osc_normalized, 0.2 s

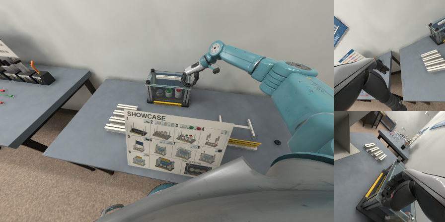R 587 -333 964, 0 -1 -100, 52 86 -1, 20, tips 15 31 123, 24 66 125, 7 66 125. L 423 377 1213, 0 0 -100, -100 0 0, 96, tips 15 12 123, 21 -106 124, 4 -106 125. Base. Head -20 52. Camera 127 -25 1390, 58 -21 -79, -34 -94 0

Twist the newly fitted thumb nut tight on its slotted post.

[-0.003, -0.001, -0.002, -0.005, 0.005, -0.481, 0.90, 0.000, 0.000, 0.000, 0.000, 0.000, 0.000, 0.000, 0.000, 0.000, 0.000, 0.000, 0.000, 0.000, 0.000, 0.000, -1.00, 0.000, 0.000, 0.000, 0.000, 0.000, 0.000, 0.000, 0.000, 0.000, 0.000, 0.000, 0.000, 0.000, 0.000]
